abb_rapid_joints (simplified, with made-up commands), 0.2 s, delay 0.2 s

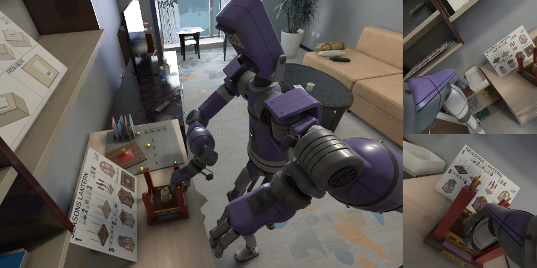R joints 60 7 -83 103 3 -99 86, 406 96 91, 14 0 -99, 99 -5 14, 14, tips 15 32 125, 23 61 126, 6 61 126, -10 40 66. L joints 86 107 -39 103 103 -86 2, 300 500 463, 0 0 -100, -100 0 0, 96, tips 15 12 123, 21 -106 124, 4 -106 125, -13 -107 122. Torso joints 519. Base. Camera 414 689 893, -15 -76 -63, -97 23 -4
T_ROB_R: MoveAbsJ [59.8,6.8,-83.4,103.2,3.2,-98.8,86.0], v10, fine, tool0;
T_ROB_R: g_MoveTo 13.7;
T_ROB_R: Set_thumb [14.6,32.2,124.7];
T_ROB_R: Set_index [23.4,60.7,125.6];
T_ROB_R: Set_middle [6.3,61.1,125.5];
T_ROB_R: Set_ring [-10.0,40.2,66.1];
T_ROB_L: MoveAbsJ [86.1,107.4,-39.2,103.1,103.2,-85.6,1.8], v10, fine, tool0;
T_ROB_L: g_MoveTo 96.0;
T_ROB_L: Set_thumb [15.0,12.0,123.1];
T_ROB_L: Set_index [21.1,-105.7,124.2];
T_ROB_L: Set_middle [4.0,-106.2,125.3];
T_ROB_L: Set_ring [-12.5,-106.9,121.5];
Set_torso [518.8];
Set_base [0.0,0.0,0.0];

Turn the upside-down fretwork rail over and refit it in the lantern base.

T_ROB_R: MoveAbsJ [58.0,6.7,-84.6,100.4,1.3,-95.9,86.9], v80, fine, tool0;
T_ROB_R: Set_thumb [14.6,32.0,124.8];
T_ROB_R: Set_index [23.3,60.0,125.5];
T_ROB_R: Set_ring [-10.0,40.2,66.2];
